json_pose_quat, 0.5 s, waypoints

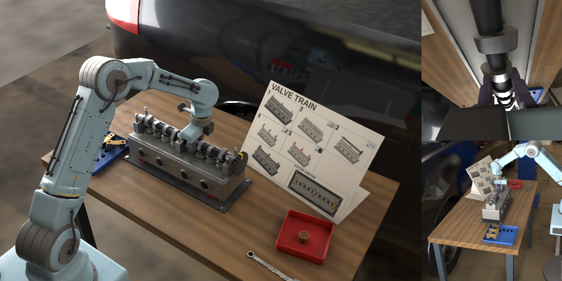R 614 -33 147, 0 8 -100, -100 0 0, 29. Base. Camera -224 -666 1030, 63 44 -64, 57 -82 0
{"arm": {"position": [0.614, -0.033, 0.147], "rotation": [0.026, -0.705, 0.708, 0.029], "gripper": 0.029}, "base": [0.000, 0.000, 0.000]}

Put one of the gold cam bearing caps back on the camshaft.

{"arm": {"position": [0.612, -0.014, 0.207], "rotation": [0.017, -0.741, 0.671, 0.026]}, "base": [0.000, 0.001, 0.000]}
